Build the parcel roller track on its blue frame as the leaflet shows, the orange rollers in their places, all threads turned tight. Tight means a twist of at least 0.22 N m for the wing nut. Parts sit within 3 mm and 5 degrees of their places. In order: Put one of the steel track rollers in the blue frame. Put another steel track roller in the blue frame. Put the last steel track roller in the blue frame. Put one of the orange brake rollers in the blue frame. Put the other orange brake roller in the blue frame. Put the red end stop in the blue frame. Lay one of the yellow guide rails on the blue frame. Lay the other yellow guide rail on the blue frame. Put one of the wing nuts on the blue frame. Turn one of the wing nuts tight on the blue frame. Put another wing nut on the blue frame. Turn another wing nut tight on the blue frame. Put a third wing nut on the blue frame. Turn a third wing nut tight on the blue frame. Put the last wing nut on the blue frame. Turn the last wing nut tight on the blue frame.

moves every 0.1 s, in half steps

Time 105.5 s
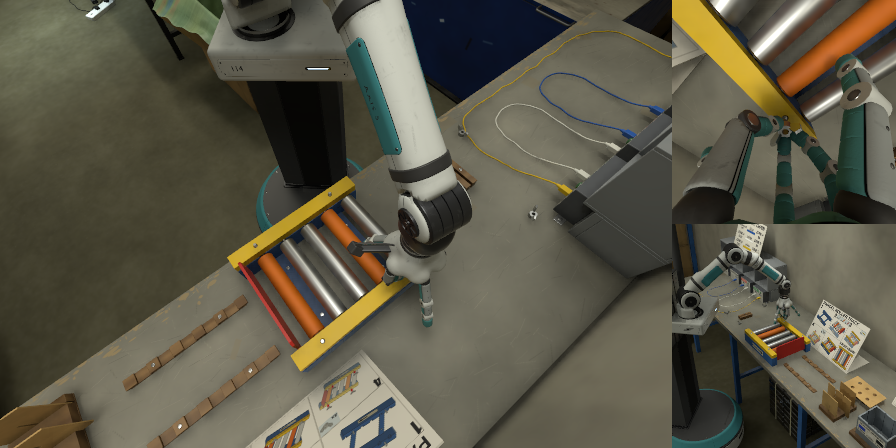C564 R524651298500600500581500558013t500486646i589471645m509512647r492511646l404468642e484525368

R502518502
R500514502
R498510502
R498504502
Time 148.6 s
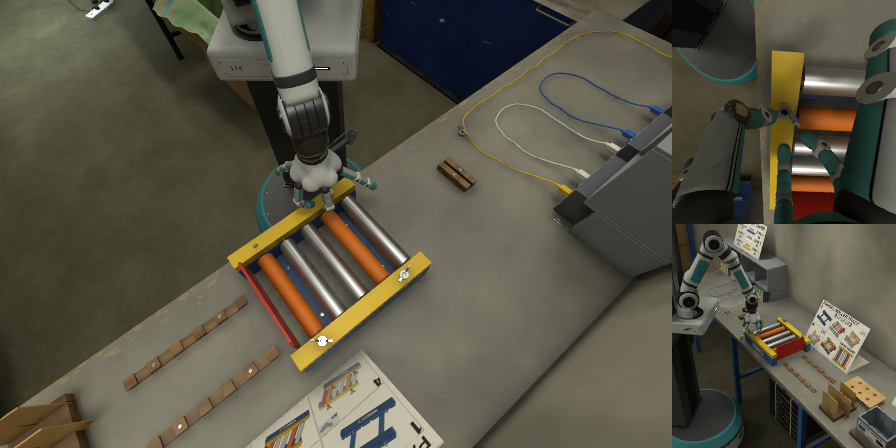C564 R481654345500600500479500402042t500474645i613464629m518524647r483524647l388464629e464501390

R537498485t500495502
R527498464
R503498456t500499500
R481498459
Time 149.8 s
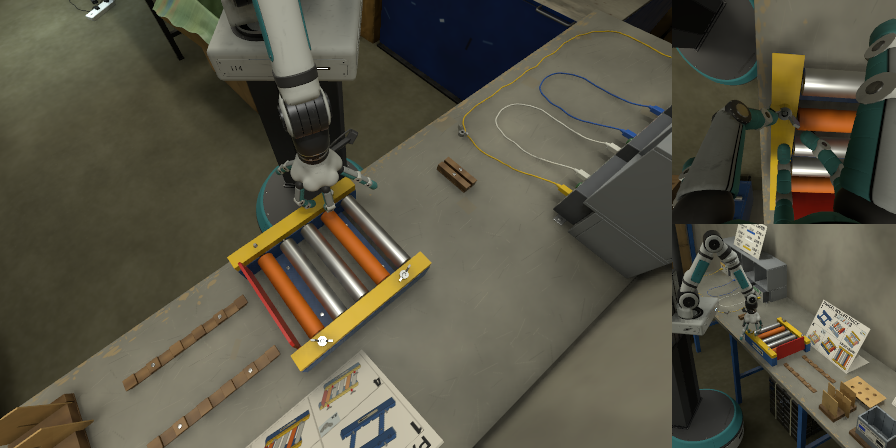C564 R482654345500600500479500402041t500474645i613464629m518524647r483524647l388464629e465501390

R533500488t500495502
R524498476t500496502
R514498471
R504496470t500501499
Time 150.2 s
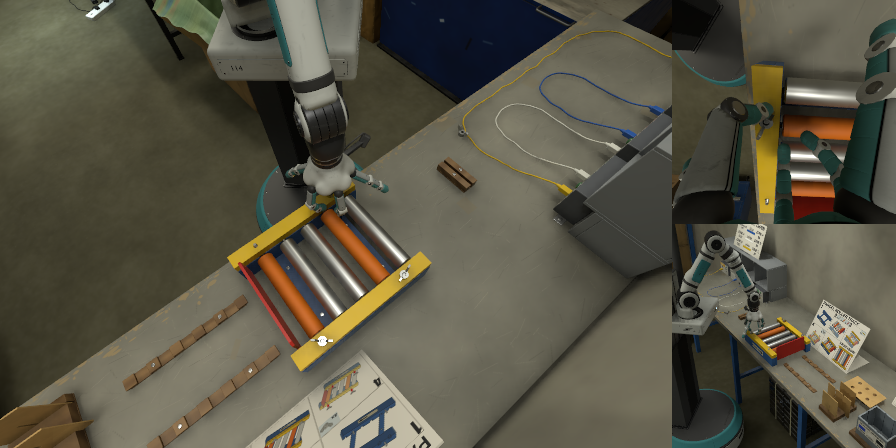C564 R487654342499600500480500402048t500464649i613464629m518524647r483524647l388464629e467503388

R498496470t500505498
R496498470t500509497
R494498473t500513496
R492498473t500518495
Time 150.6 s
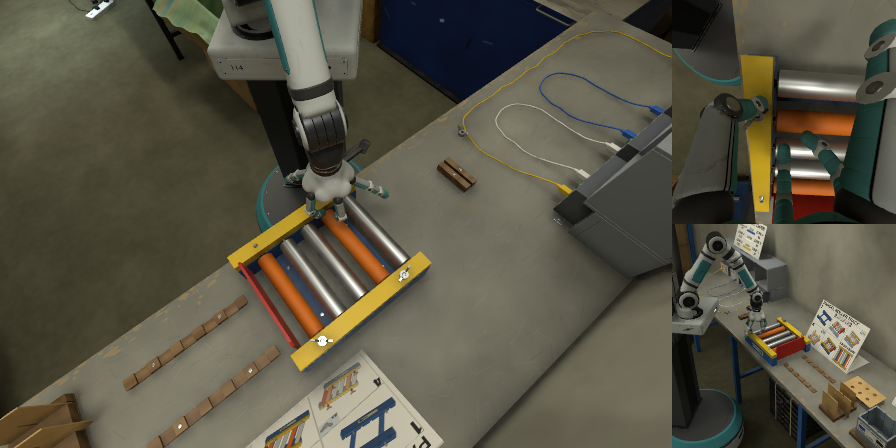C564 R486654339500600501480501402054t500456649i613464629m518524647r483524647l388464629e467504386

R492498475t500522494
Rt500526493
Rt500529492
Rt500532490
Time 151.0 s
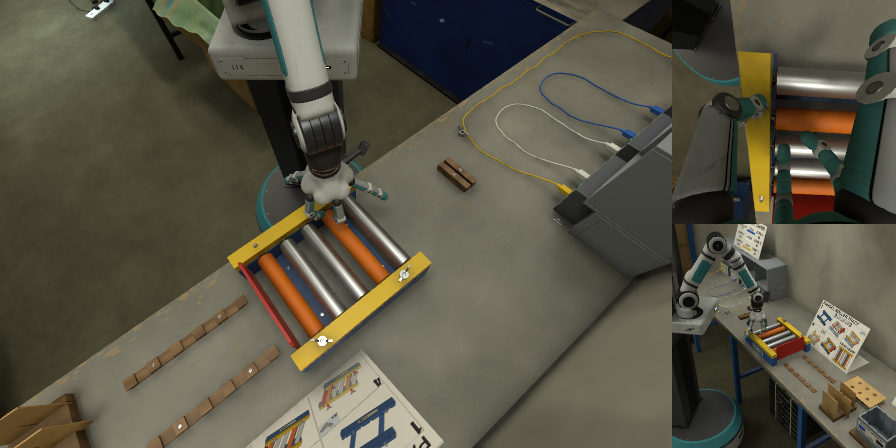C564 R486654338500600502479502402054t500454650i613464629m518524647r483524647l388464629e467504385

R495498482t500534489
Rt500536487
Rt500537486
Rt500538484
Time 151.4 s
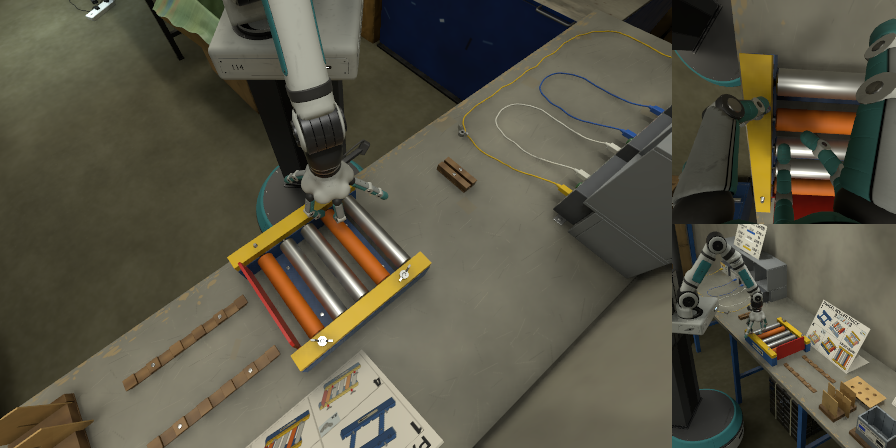C564 R486654339500600502479502402052t500458650i613464629m518524647r483524647l388464629e467504385

Rt500538483
R495498482t500538483
R498496494t500538482
R500496506t500537482
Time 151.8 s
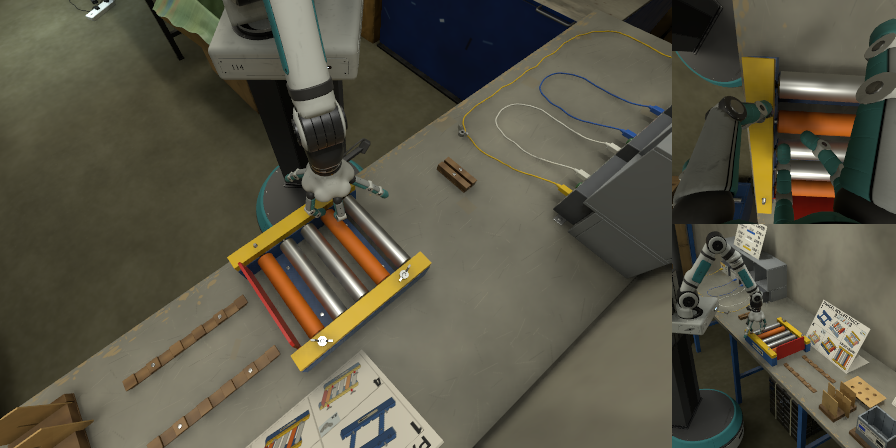C564 R487654340500600502479502402047t500465648i613464629m518524647r483524647l388464629e467504386

R501496512t500533482
R499492512
R495484508
R494482504t500518488
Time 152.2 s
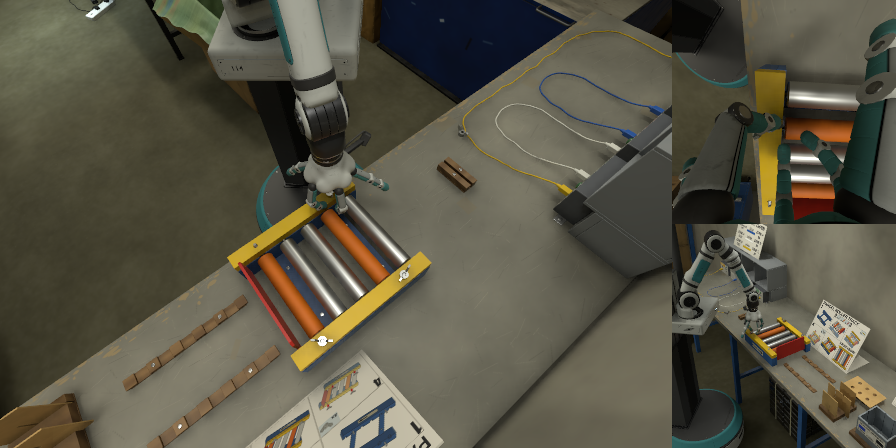C564 R487654345500600500479500402036t500482642i613464629m518524647r483524647l388464629e467502389

Rt500513491
R496494494t500505497
Rt500502499
Rt500499501
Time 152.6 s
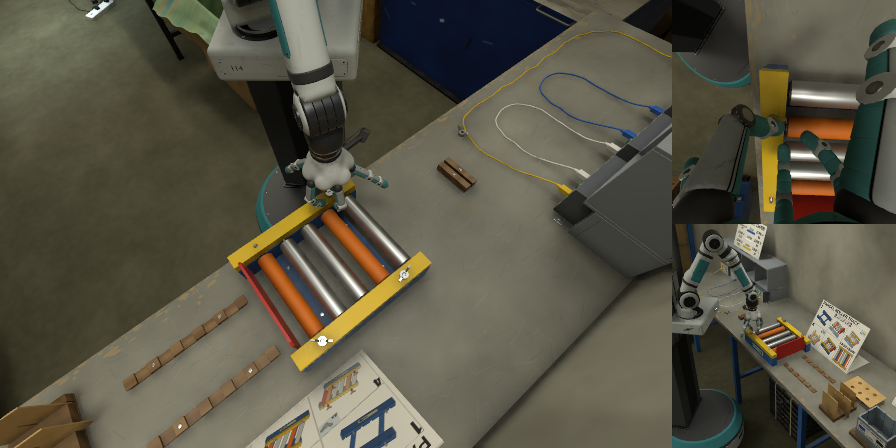C564 R487653345500600500479500402033t500487639i613464629m518524647r483524647l388464629e466501390

R500488496t500496502
R506468502500504500500t500493503
R523456518498508498500t500490506m498497500r502497500
R551462542492514493500t500490506m497495500r503496500
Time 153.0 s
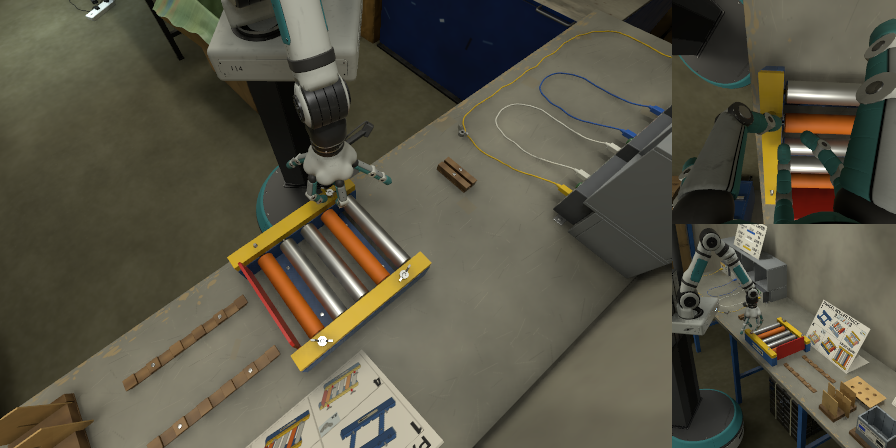C564 R489647346500600499477500403037t500480643i613464629m517524647r483524647l388464629e465498396

R572476559489520489500t500492504r503496500
R581486566485524485500t500500501i499500501m498498499r501498499l500500501
R583494566483524479500t500500501i500499500m499499500r501499500l500499500
R583498566486522475500t500501499i500500501m499498499r501499499
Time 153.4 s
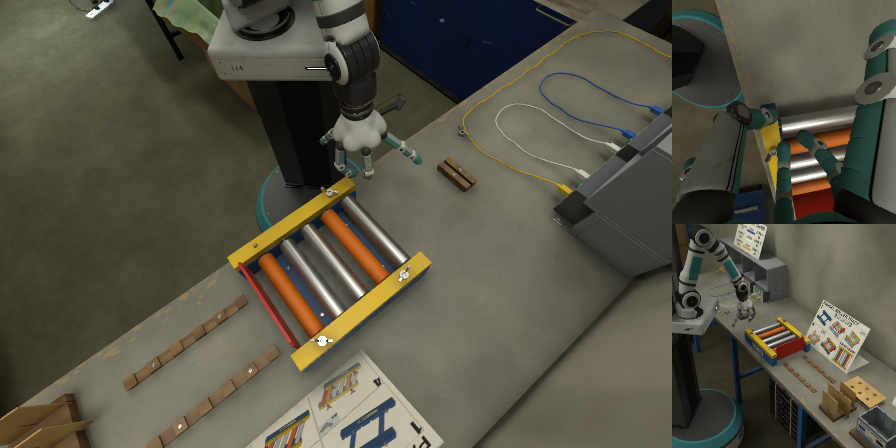C564 R507644359510599488460492408034t500475646i613463629m514520646r485520646l387464629e467495407

R583498566492520475500t500504498i497501502m497495498r503496498l503501502
R585498566498518478500t500501500i499500500m500499500r500499500l499500500
R585500566503518480500t500504499i499500500m498498499r501498499l501501501
R587500567509518485500t500506498i499500500m497496498r503496498l503501503
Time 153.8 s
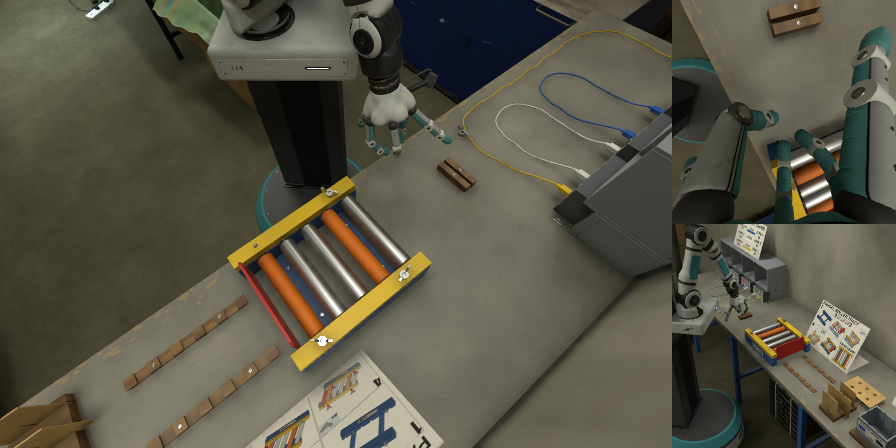C564 R525644373523596482446497416029t500477646i608465633m513517646r487518646l388464630e472494413

R589498567513518489500t500499501i502500498m501502501r499501501l499500499
R589498567515518493500i503499498
R589500567516518499500i505499496r498503502
R589500567518518505500
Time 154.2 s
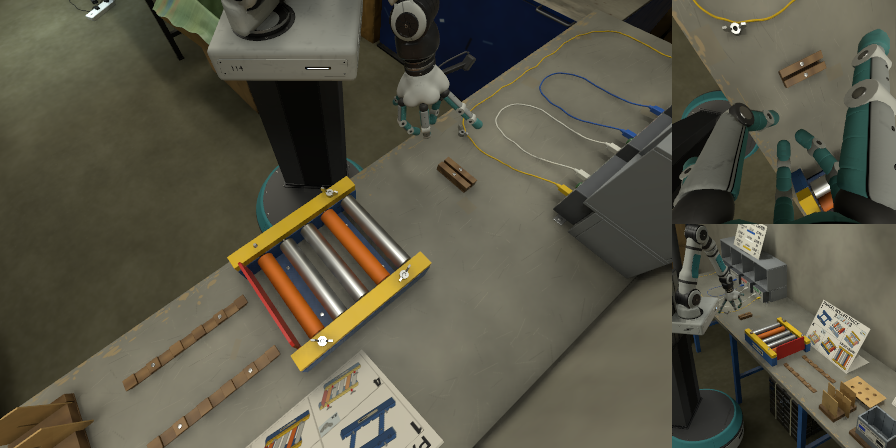C564 R545644387524596488435507424031t500476646i608465633m514519646r486519646l388464629e481497416

R590500565521518514500i504499496
R590504563521520518500i503499497
R588514561519522519500
R582528560515524517500i504499496
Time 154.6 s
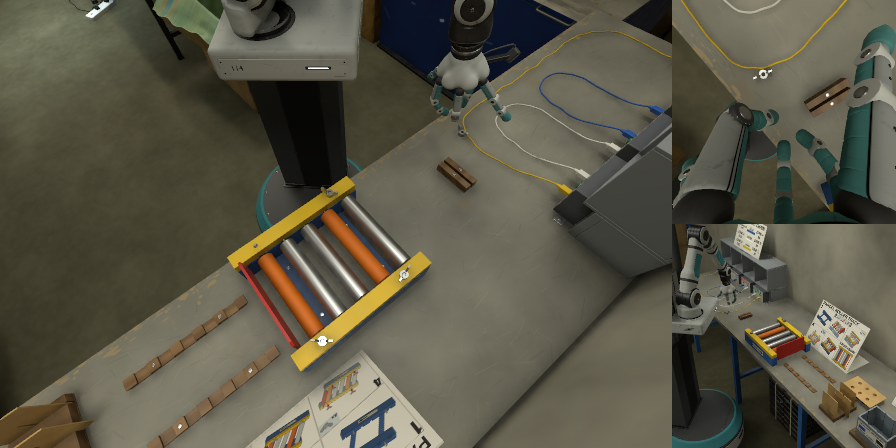C564 R564646401511599499423508436032t500476647i610464632m514519647r486519646l387464629e495504418

R570548551509526511500
R551568538506524504500
R530574522504518500500
R511562509502514498500
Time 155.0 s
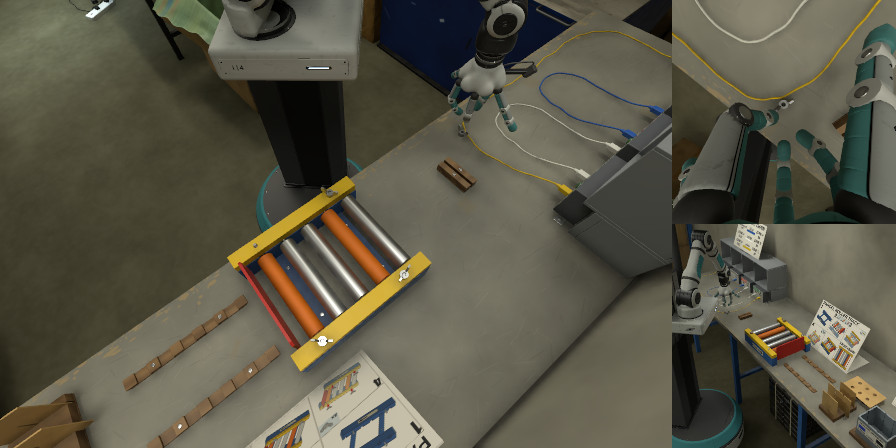C564 R576659410505600503413505451032t500476647i611464631m514519647r486519646l387464629e511516419

R500540500
R496518498500504498500
hold
hold
